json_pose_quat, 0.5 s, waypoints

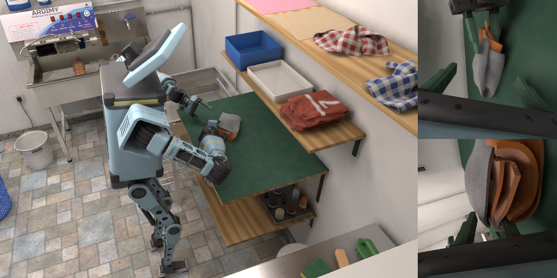R 413 88 937, 54 76 -38, -21 -31 -93, 40. L 376 172 966, 66 -62 -43, -32 29 -90, 108. Base. Camera -31 -1358 2092, 20 75 -64, 95 -30 -5
{"right": {"position": [0.413, 0.088, 0.937], "rotation": [0.531, -0.791, 0.249, -0.171], "gripper": 0.040}, "left": {"position": [0.376, 0.172, 0.966], "rotation": [0.211, -0.340, 0.774, -0.491], "gripper": 0.108}, "base": [0.000, 0.000, 0.000]}

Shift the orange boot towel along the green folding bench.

{"right": {"rotation": [0.532, -0.791, 0.248, -0.172], "gripper": 0.031}}
